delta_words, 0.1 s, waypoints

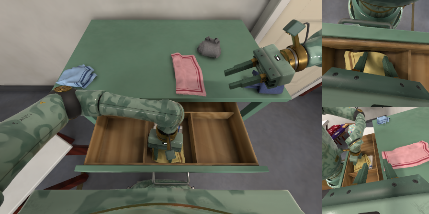R 214 280 262, -86 50 0, 0 0 100, 43. L 10 504 67, -6 89 -46, -99 1 16, 44. Base. Head 0 60. Camera 1186, 0 87 50, 100 0 0

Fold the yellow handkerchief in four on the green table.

R right 0 L down 2 B500500500 E500497
